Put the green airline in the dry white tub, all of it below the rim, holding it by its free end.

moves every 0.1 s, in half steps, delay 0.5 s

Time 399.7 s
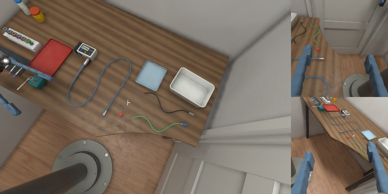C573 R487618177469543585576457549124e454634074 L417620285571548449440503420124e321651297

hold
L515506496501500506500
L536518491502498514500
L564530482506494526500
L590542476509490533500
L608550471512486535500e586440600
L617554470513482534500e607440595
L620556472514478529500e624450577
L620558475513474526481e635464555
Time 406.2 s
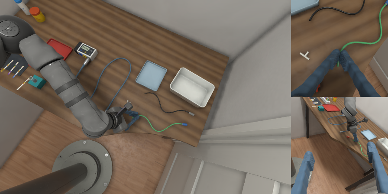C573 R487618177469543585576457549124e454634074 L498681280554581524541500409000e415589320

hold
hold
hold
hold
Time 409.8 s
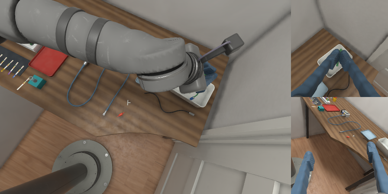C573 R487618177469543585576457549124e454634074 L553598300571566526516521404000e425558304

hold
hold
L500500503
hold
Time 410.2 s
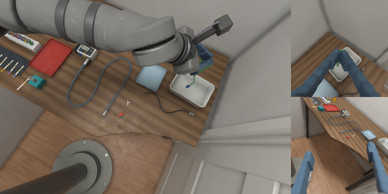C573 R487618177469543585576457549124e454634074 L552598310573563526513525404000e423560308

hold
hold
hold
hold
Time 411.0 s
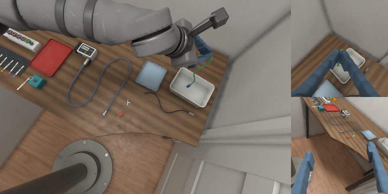C573 R487618177469543585576457549124e454634074 L552598314574562526512526404000e422560310

L479558436496488495500
L478572431496486495500e508508496
L481580433495488494500
L495592445493488493500
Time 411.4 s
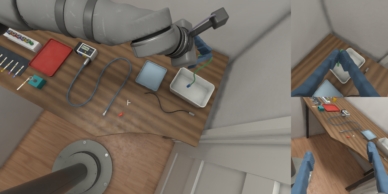C573 R487618177469543585576457549124e454634074 L552599312574562526512526404000e421561310

L508598461491488491500
L520598475490488490500
L525594486488490489500
L525590496489496488500
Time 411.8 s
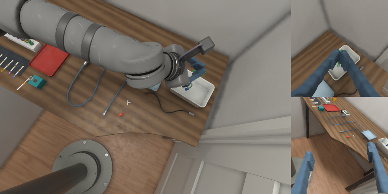C573 R487618177469543585576457549124e454634074 L549607303574560530519524405000e421562310

L523586506489500488500
L517584521490504486500e490572515
L508582540489508485500e477572526
L502582553490510486500
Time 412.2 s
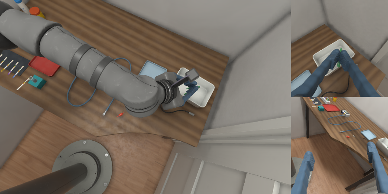C573 R487618177469543585576457549124e454634074 L550625295575558533528517406000e427573307

L499578560494510488500
L501580557e481552513
L507580556e505524493
L515578559504498501500e524512473
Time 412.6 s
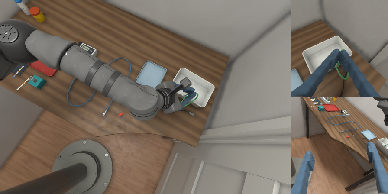C573 R487618177469543585576457549124e454634074 L554640297579554529529509405000e427585309

L522572567507492507500
L525566572509486511500
L526562567508482513500
L523556551508482513500
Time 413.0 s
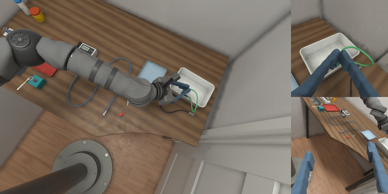C573 R487618177469543585576457549124e454634074 L554652305583550524525504403000e423594312

L517550531506482512500
L513538516506486509500
L509530509503490507500
L504516505502494504500
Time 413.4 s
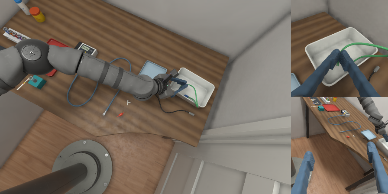C573 R487618177469543585576457549124e454634074 L557665316581552528528507404000e428597306

hold
hold
hold
hold
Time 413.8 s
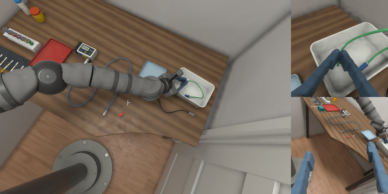C573 R487618177469543585576457549124e454634074 L560674323574556537536513408000e436604293

hold
hold
hold
hold
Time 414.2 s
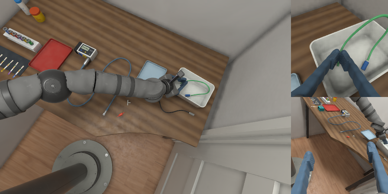C573 R487618177469543585576457549124e454634074 L561676324572557539538514409000e437606289

hold
hold
hold
hold
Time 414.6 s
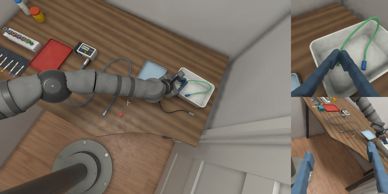C573 R487618177469543585576457549124e454634074 L561676324572557540539515409000e437606289

hold
hold
hold
hold
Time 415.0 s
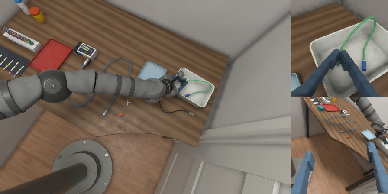C573 R487618177469543585576457549124e454634074 L561676324572557540539515409000e437606289

hold
hold
hold
hold
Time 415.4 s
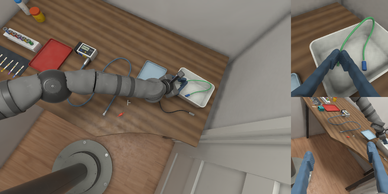C573 R487618177469543585576457549124e454634074 L561676324572557540539515409000e437606289

hold
hold
hold
hold
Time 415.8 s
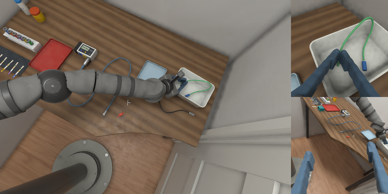C573 R487618177469543585576457549124e454634074 L561676324572557540539515409000e437606289

hold
hold
hold
hold
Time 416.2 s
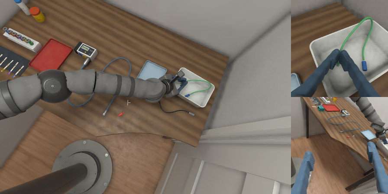C573 R487618177469543585576457549124e454634074 L561676324572557540539515409000e437606289

L500484500502504501500
L500466497506510502500
L493434495509518504500
L485410490513528506500
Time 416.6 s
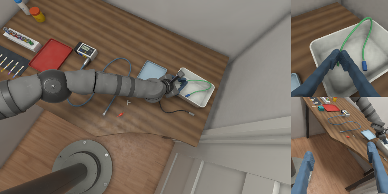C573 R487618177469543585576457549124e454634074 L561676324572557540539515409000e437606289

L479390485516532509500e462392578
L474386482516536509500e459388569
L471386479516536509500
L466386479516536509500
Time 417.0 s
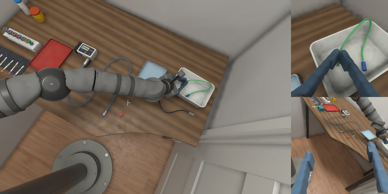C573 R487618177469543585576457549124e454634074 L561674324573557539537516408000e437604291

L460386477516536509500
L460384474517536507500e442410545
L456384472517536507500e439416538
L456386472518536505500e438428537
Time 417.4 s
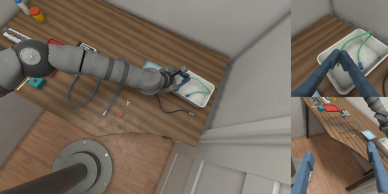C573 R487618177469543585576457549124e454634074 L558655321577556530517527405000e429583306

L456392472517534504500e438438532
L458404473515532503500e444448527
L466424479512526504500
L475446483508518503500
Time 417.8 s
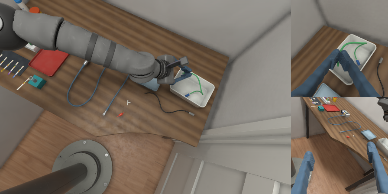C573 R487618177469542585576457549124e454634074 L552638318579557521499535406000e422571312

L487470491
L493488495502504501500
L498496499
hold
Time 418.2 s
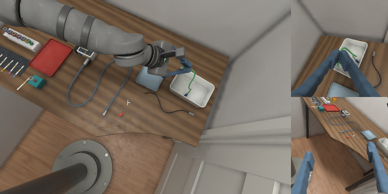C573 R487618177469543585576457549124e454634074 L544617313581558510478545414000e410558319

hold
hold
hold
hold
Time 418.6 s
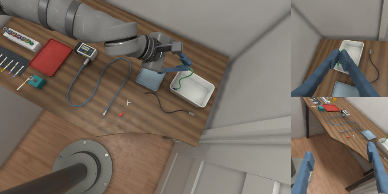C573 R487618177469543585576457549124e454634074 L541612311581558507473547416000e408556319

hold
hold
hold
hold
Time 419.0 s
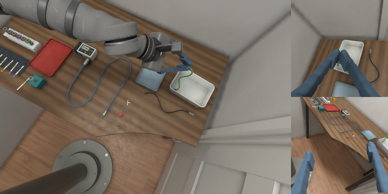C573 R487618177469543585576457549124e454634074 L541612311581558507472548416000e408555319

hold
hold
hold
hold
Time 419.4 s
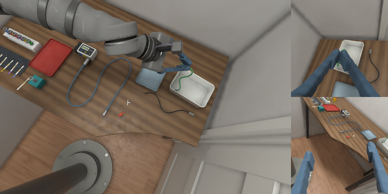C573 R487618177469543585576457549124e454634074 L541612311581558507472548416000e408555319

hold
hold
hold
hold
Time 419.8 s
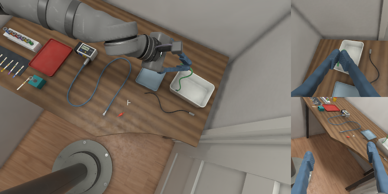C573 R487618177469543585576457549124e454634074 L541612311581558507472548416000e408555319

hold
hold
hold
hold
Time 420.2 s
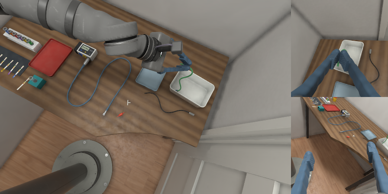C573 R487618177469543585576457549124e454634074 L541612311581558507472548416000e408555319

hold
hold
hold
hold
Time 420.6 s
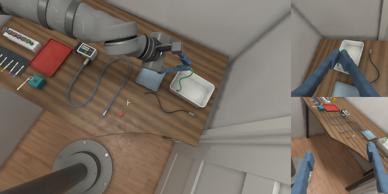C573 R487618177469543585576457549124e454634074 L541612311581558507472548416000e408555319

hold
L502502501
L508506506501502498500
L522514511504504498500
